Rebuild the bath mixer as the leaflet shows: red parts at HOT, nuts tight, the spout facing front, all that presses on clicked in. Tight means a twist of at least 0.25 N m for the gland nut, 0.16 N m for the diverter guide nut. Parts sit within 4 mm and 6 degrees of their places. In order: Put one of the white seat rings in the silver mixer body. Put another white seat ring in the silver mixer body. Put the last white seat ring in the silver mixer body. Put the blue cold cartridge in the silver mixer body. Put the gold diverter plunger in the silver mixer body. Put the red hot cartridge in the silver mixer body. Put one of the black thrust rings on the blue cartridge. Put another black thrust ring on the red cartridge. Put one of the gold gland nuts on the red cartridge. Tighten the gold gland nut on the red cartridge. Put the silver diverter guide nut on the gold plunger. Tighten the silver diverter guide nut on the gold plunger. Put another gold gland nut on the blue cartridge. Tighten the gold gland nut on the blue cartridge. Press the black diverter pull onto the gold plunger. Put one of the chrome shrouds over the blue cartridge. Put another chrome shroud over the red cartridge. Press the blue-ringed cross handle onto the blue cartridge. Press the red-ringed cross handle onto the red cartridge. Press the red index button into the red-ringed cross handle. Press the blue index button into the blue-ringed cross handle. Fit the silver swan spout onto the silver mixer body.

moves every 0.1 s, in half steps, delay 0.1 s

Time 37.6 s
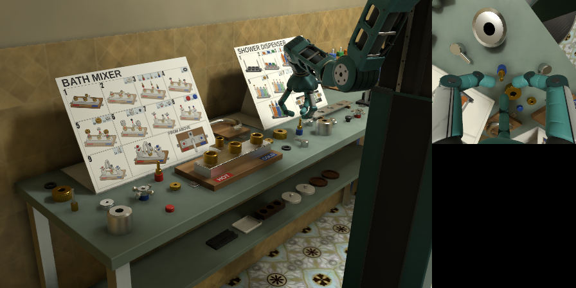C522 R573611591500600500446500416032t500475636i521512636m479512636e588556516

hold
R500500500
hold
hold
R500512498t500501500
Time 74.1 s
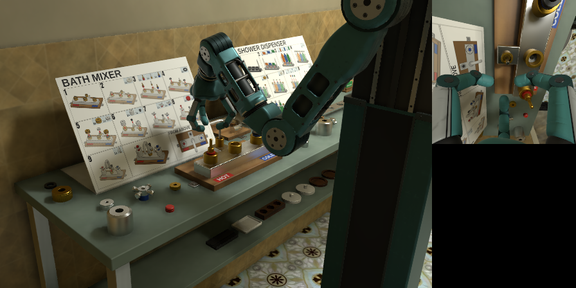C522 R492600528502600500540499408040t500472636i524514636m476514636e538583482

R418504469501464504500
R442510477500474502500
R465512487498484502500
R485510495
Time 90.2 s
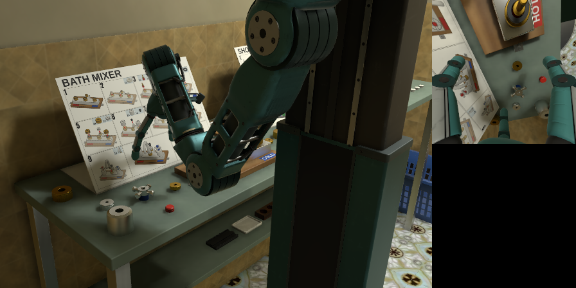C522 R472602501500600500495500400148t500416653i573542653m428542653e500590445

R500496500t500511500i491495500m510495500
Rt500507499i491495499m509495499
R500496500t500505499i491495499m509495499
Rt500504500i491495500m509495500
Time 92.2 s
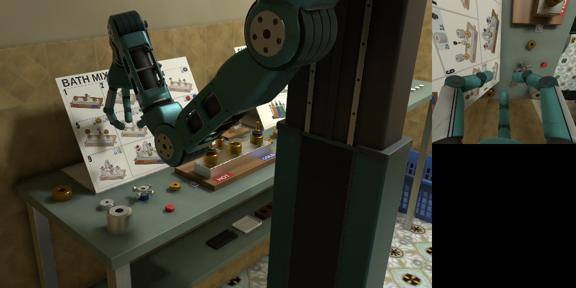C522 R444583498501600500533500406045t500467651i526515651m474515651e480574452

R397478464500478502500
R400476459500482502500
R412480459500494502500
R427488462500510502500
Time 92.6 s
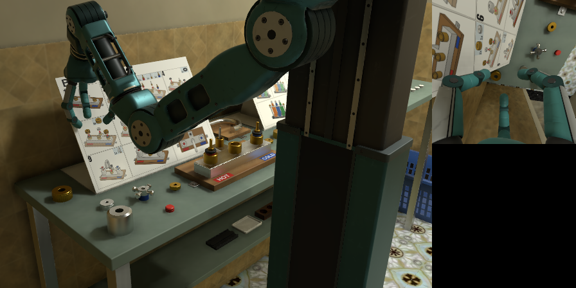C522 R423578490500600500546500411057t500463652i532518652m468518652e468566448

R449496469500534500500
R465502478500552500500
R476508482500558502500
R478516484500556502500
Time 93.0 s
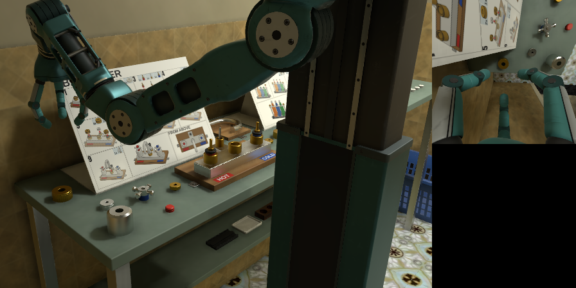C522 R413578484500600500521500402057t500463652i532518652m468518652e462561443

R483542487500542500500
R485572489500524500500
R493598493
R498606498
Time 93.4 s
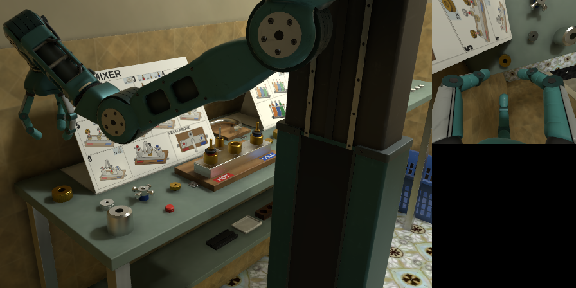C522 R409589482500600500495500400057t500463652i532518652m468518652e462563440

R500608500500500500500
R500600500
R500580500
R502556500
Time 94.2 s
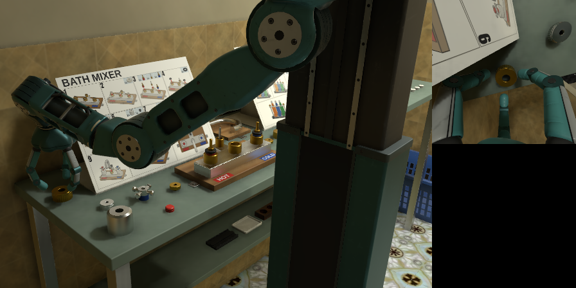C522 R409616482500600500495500400057t500463652i532518652m468518652e467571437

hold
R501512496
R503526493
R503530495
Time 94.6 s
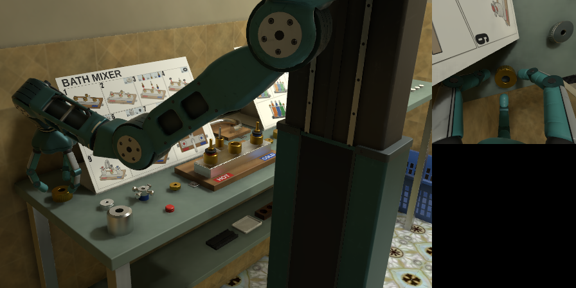C522 R409619481500600500495500400057t500463652i532518652m468518652e468572437

R500524500
R500516500
hold
hold
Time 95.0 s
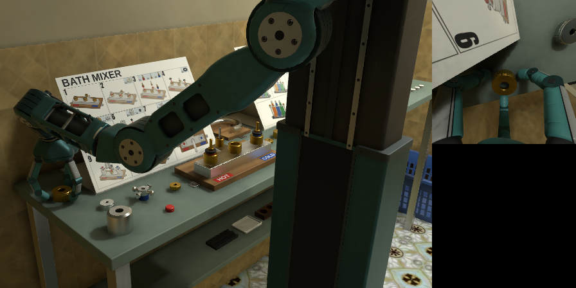C522 R409622481500600500495500400057t500463652i532518652m468518652e468573436

hold
Rt500504500i496498500m504498500
hold
Rt500504500m504498500
Rt500504500i496498500m504498500
Rt500504500m504498500
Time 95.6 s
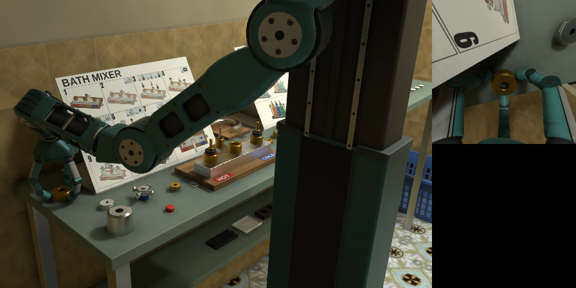C522 R409622481500600500495500400049t500467652i528516652m472516652e468573436

Rt500504500i497498500m504498500
Rt500504500i496498500m504498500
Rt500499500i499500500m501500500
Rt500504499i495497498m506497498
Rt500508497i489494496m511494495
Rt500511496i486492494m514492494
hold
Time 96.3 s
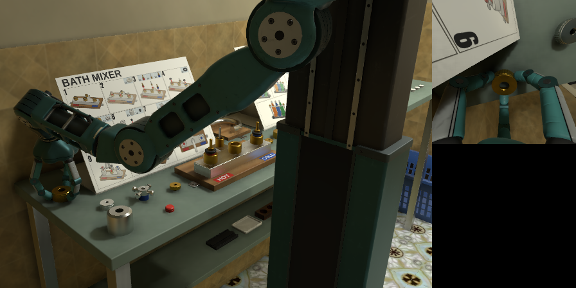C522 R409622481500600500495500400041t500472652i525515652m475514652e468573436

R500488500
R500470500
R500442500
R502414500
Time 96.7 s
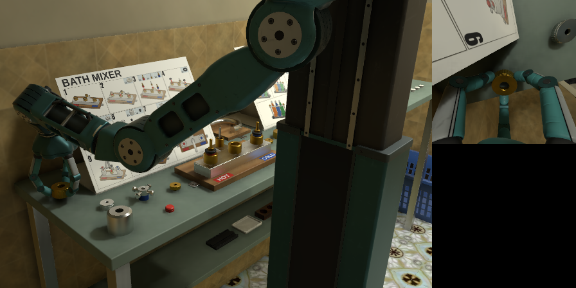C522 R409617481500600500495500400040t500472652i525515652m475514652e468572437

R500394500
R500388500
R506390499
R516402499
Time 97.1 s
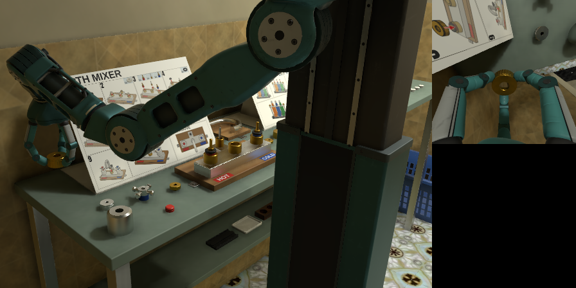C522 R410594481499600500495500400040t500472652i525515652m475514652e463566439

R541434502
R576474503
R600512502500498498500
R605534503
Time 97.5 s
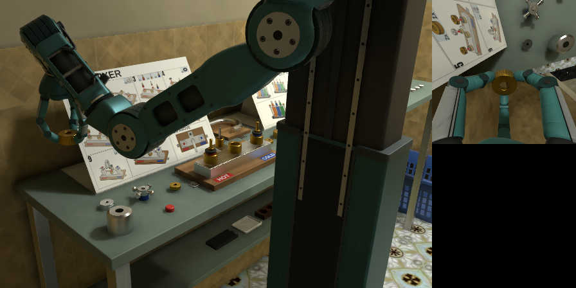C522 R423587481499600500496500400040t500472652i525515652m475514652e468571440

R603544504
R603548504
R603550504500504500500
R603550504
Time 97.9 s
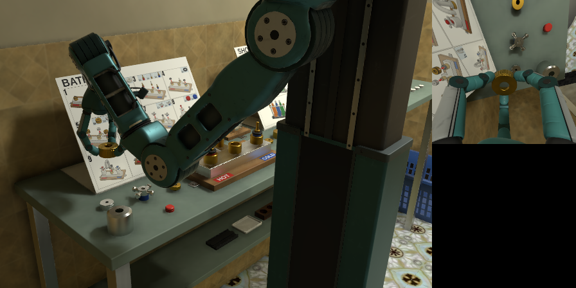C522 R445597482499600500495500400040t500472652i525515652m475514652e484585438

R603548504500506498500
R603548504500506498500
R601548504500508498500
R601548504500510498500
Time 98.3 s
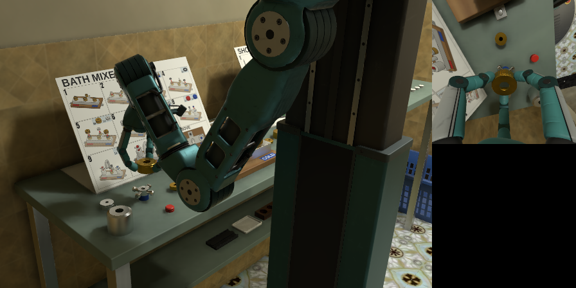C522 R466607483499600500491500400040t500472652i525515652m475514652e500595434

R596546503500512500500
R588540503500512500500
R570532502500510500500
R547522501500506498500
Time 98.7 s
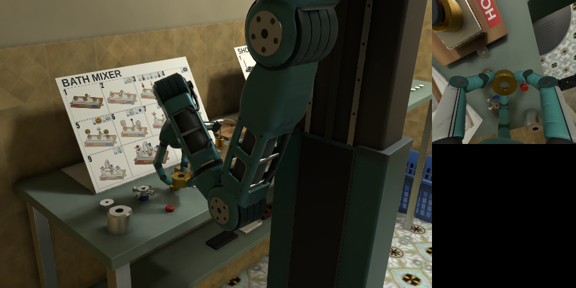C522 R484615484499600500483500402040t500472652i525515652m475514652e514600427

R527512501500504498500
R511506502
R502502502
hold
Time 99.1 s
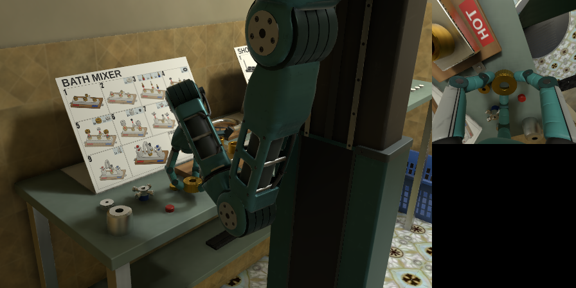C522 R488617484500600500481500402040t500472652i525515652m475514652e516601425

hold
R500496498
R500488500e500490500
R500476500e500476500
R500464500e502464498
R500454500e500458500
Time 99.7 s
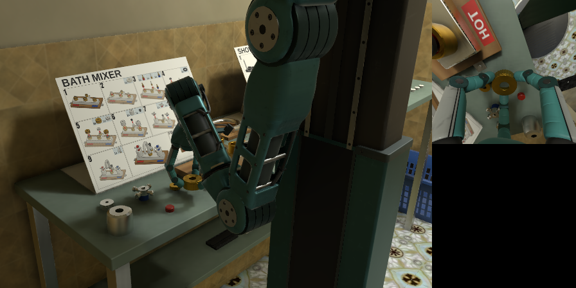C522 R488614484500600500481500402040t500472652i525515652m475514652e516596425

R500446500e497454505
R500444500e495454505
R500450500e498456502
R500454500e500456500
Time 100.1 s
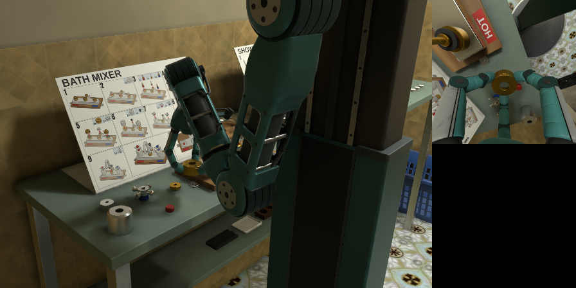C522 R488603484500600500481500402040t500472652i525515652m475514652e515587426

R500456500e502456500
R500456500e502456498
R500456500e502456498
R500454500e500456500
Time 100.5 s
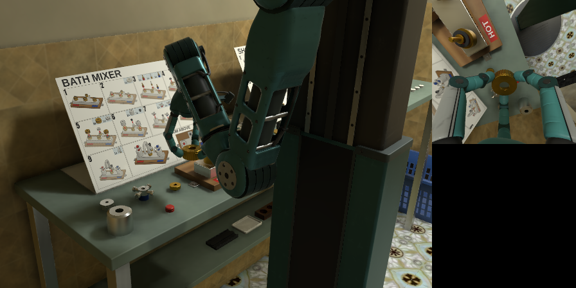C522 R488594484500600500481500402040t500472652i525515652m475514652e515577426

R500454500e500456500
R500456500e500456500
R500456500e502456500
R500454500e500456500
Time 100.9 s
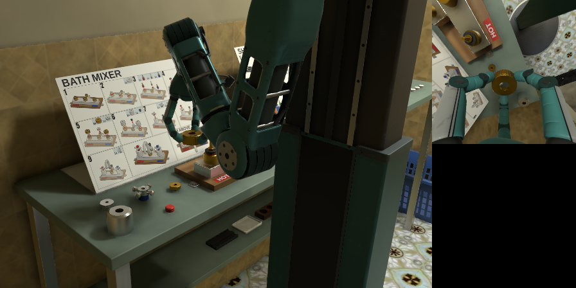C522 R488584484500600500481500402040t500472652i525515652m475514652e515568426

R500454500e500456500
R500456500e502458498
R500462500e503458495
R500472500e507462493
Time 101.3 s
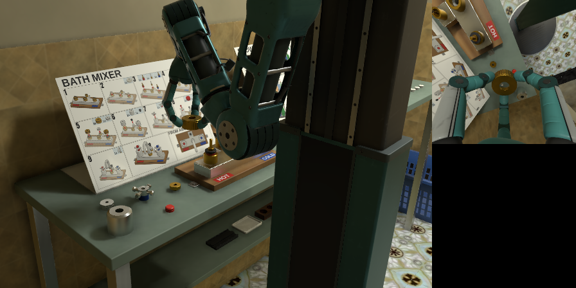C522 R488575484500600500481500402040t500472652i525515652m475514652e515559426

R502484500e505478493
hold
hold
hold
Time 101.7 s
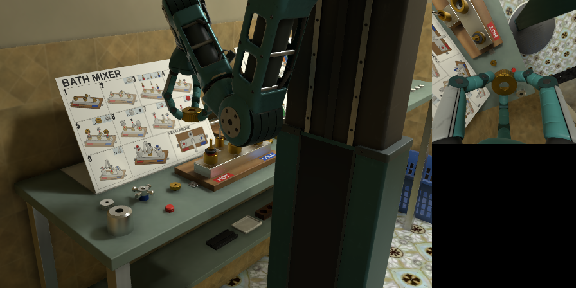C522 R488572484500600500481500402040t500472652i525515652m475514652e516556425

R498498500
hold
R503504505500502500500
R510514518500504500500
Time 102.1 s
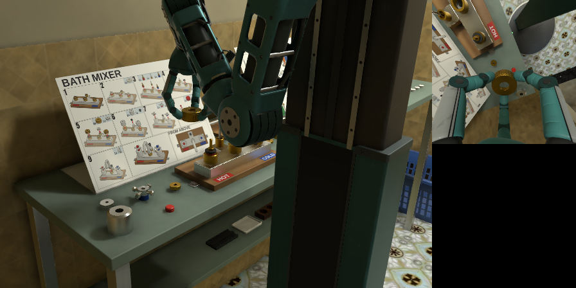C522 R488572484500600500481500402040t500472652i525515652m475514652e516556425

R518530537500508500500
R524544558500514500500
R529554574502518500500
R532558579502518500500
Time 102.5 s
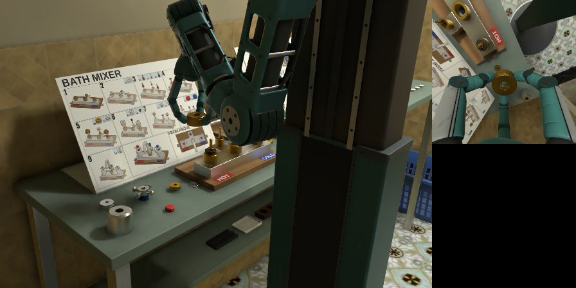C522 R492580493500600499473499404040t500472652i525515652m475514652e517555428

R531554571502516502500
R526544558502514502500
R517530542502510500500
R509516523502506500500
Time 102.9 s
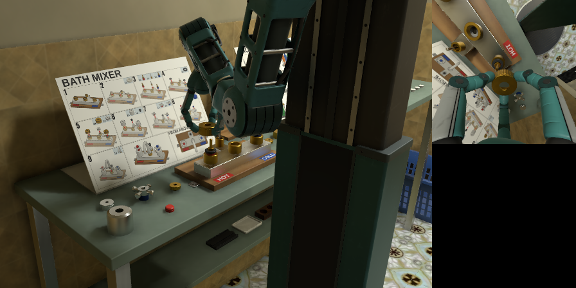C522 R498591507499600500463499407040t500472652i525515652m475514652e517554434

R504506509
R503502504
Rt500509497i487494495
Ri487494495
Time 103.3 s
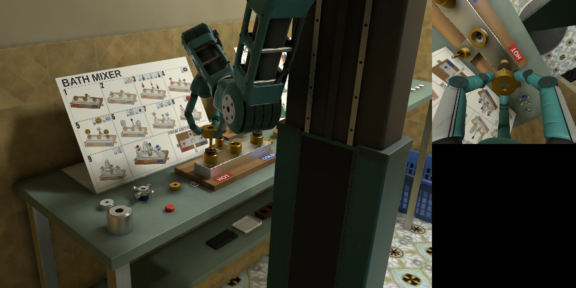C522 R498592509500600500462500408040t500472652i525515652m475514652e517554435

Ri486494495
Ri486494495
Ri486494495
R500504498i486494495
R502514498i486494495
R502530498i486494495m514493495
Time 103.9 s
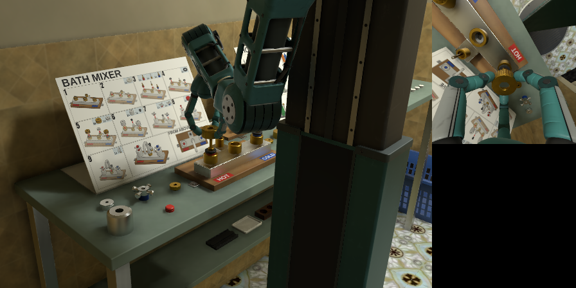C522 R498594509500600500462500408040t500472652i525515652m475514652e517554434

R500544500i486494495m514493495
R500546500i486494495m513493495
R500540500i486494495m513493495
R500530500i486494495m513493495
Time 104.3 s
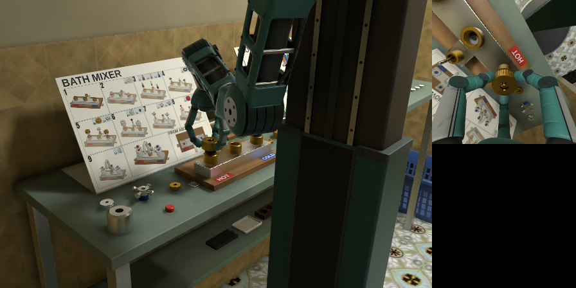C522 R499603509500600500462500408040t500472652i525515652m475514652e518554432

R500518500i486494495m513493495
R500510500500512500500i486494495m513493495
R500504500500534500500i486494495m513493495
R500502500500558500500i486494495m513493495
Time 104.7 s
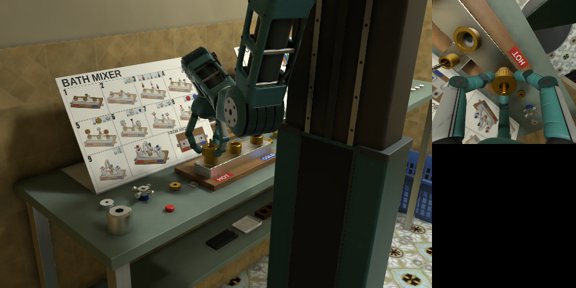C522 R499605509500600500452500412040t500472652i525515652m475514652e517554433

R498502500500580500500i486494495m513493495
R498502500500586500500i486494495m513493495
R498502500498578500500i486494495m513493495
R498502500498556500500i486494495m513493495
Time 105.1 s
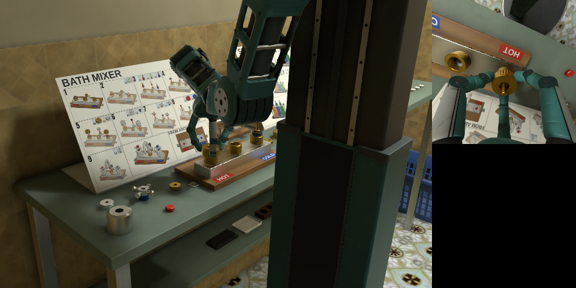C522 R499605509500600501413500451040t500472652i525515652m476514652e512551441

R498502500500528500500i486494495m513494495
Ri486494495m513494495
Ri486494495m513494495
Ri486494495m513494495
Rt500506498i489495496m510495496
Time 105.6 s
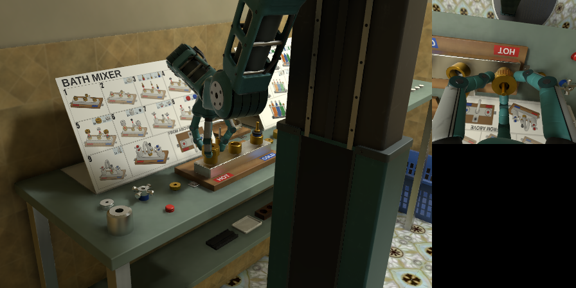C522 R499605509500600501407500463040t500472652i525515652m476514652e511550443

Rt500493503i503503503m496503503
Rt500472506i525515506m474516506
Rt500454503i534520504m466520504
R500500500t500457499i536521499m463521499
Rt500471495i527516495m473516495
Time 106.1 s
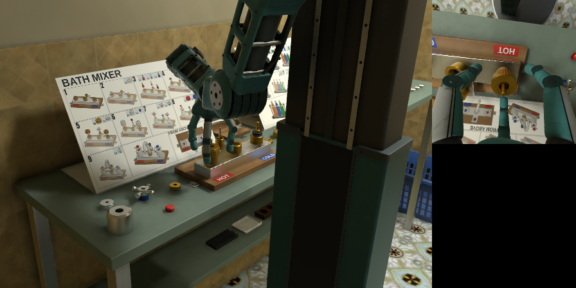C522 R498606509500600501407500463117t500429657i556533657m444532657e511550443

Ri517510495m483510495
hold
Rt500497499
hold
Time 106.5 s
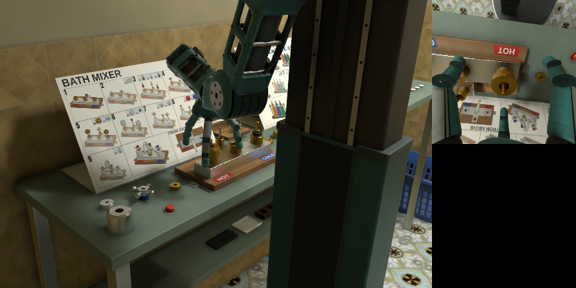C522 R498605509500600501407500462148t500416653i573542653m428542653e511550443

R495500497500498500500t500499500
R484502491498496500500
R468502484498494500500t500501500
R453504477500490498500
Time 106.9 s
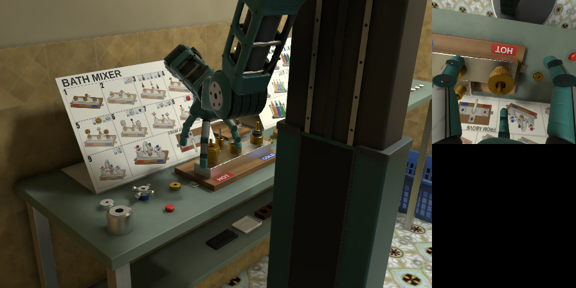C522 R495606507499600500408500460148t500415653i573542652m427542652e510550442

R450504473500488498500
R461504479498492500500
R473500475498494500500
R478500453
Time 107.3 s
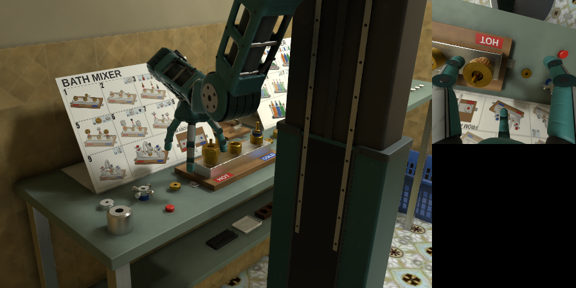C522 R487606502501600499411500454148t500415652i573542652m427542652e508550440

R471500436
R441500438500500502500
R417500474t500510504
R418500537t500511504
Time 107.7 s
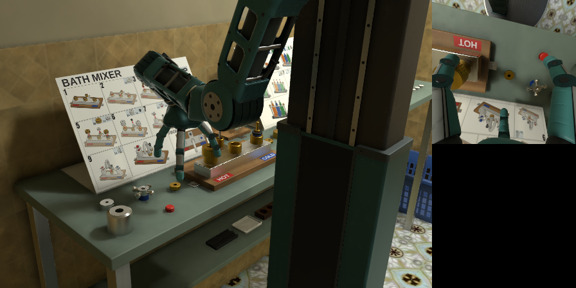C522 R478606491500600500411500455148t500413651i573542652m427542652e505551435

R453500579t500505502
R518500578t500499500
R567498548
R582498502
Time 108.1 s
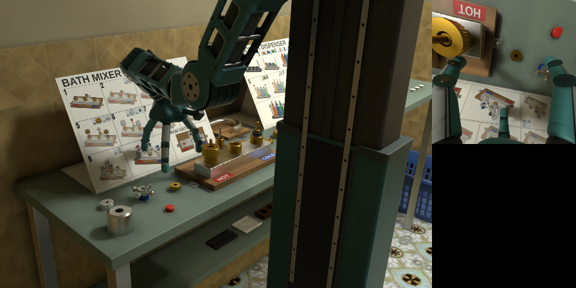C522 R477607506500600499411500454148t500418653i573542652m427542652e501546445

R566498462t500498499
R533502430
R487502423
R441504438t500507503
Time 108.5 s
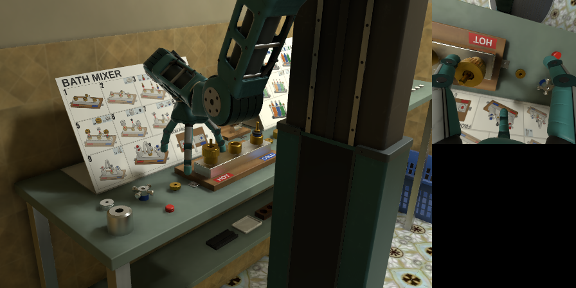C522 R485606496500600500411500454148t500408649i573542652m427542652e509552435

R418502476t500510504
R418498537t500510504
R451498579t500508503
R514500579t500502501
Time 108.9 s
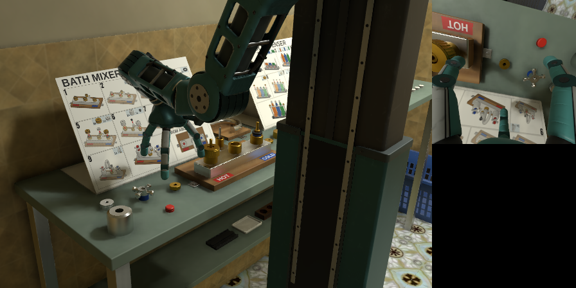C522 R471606499501600500411500454148t500419653i573542652m427542652e499546442

R562500547t500498499
R580498502t500497499
R566498462t500496499
R533502430t500497499
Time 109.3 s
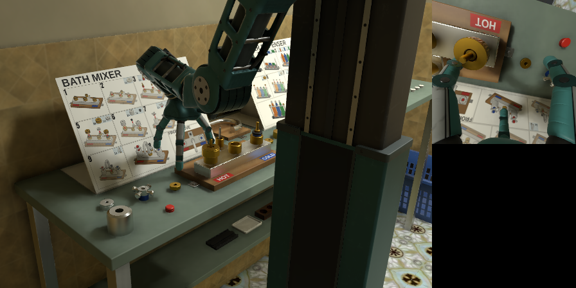C522 R485606504500600500412499453148t500413651i573542652m427542652e506549441

R487502423
R442502436t500506502
R417502474t500510504
R418500537t500511504
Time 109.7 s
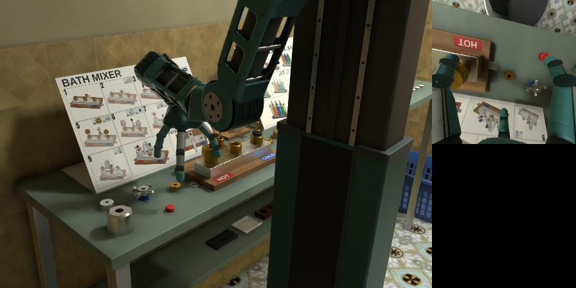C522 R478607491501600499411500455148t500411650i573542652m427542652e505551435

R449498580t500509504
R512500581
R560500547t500498500
R578498503t500497499
